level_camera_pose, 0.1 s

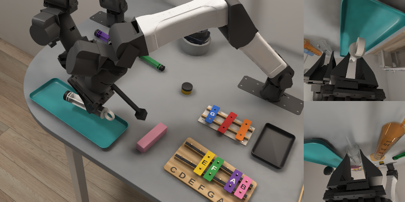R -162 666 708, 44 84 -30, 55 1 84, 31. L -109 638 557, -50 83 26, -50 -3 -86, 19. Camera 1486, 5 73 68, 100 -7 0
R460667427544584470555501584031 L473660389450583526450497414019

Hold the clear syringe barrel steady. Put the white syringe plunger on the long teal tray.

R460667427544584470555501584021 L473660389450583526450497414009
